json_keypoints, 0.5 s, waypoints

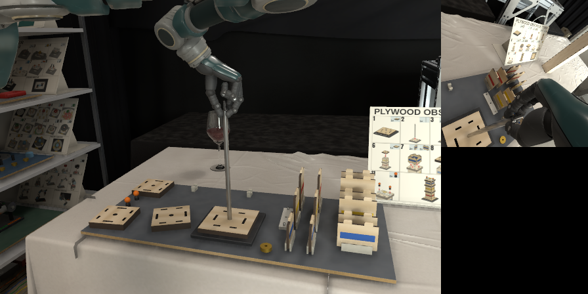R 470 -289 329, 0 0 -100, 57 -82 0, 1, tips 14 36 124, 25 52 125, 6 53 125, -10 43 56, -22 42 51. Base. Camera -344 -565 498, 90 32 -29, 32 -95 -5
{"arm": {"points": [469.6, -289.7, 449.1, 463.5, -280.4, 329.2, 475.6, -298.1, 329.1], "thumb": [14.1, 36.3, 123.8], "index": [24.5, 52.2, 125.2], "middle": [6.0, 53.4, 124.9], "ring": [-10.0, 42.7, 55.5], "little": [-21.8, 41.8, 50.6]}, "base": [0.0, 0.0, 0.000]}

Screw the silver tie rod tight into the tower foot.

{"arm": {"points": [471.2, -289.0, 449.2, 456.8, -283.2, 329.3, 484.2, -292.7, 329.1], "thumb": [12.9, 31.7, 124.1], "index": [23.8, 57.0, 125.4], "middle": [4.8, 58.0, 125.0], "ring": [-9.9, 41.7, 55.6], "little": [-21.1, 41.0, 51.3]}, "base": [0.0, 0.1, 0.000]}
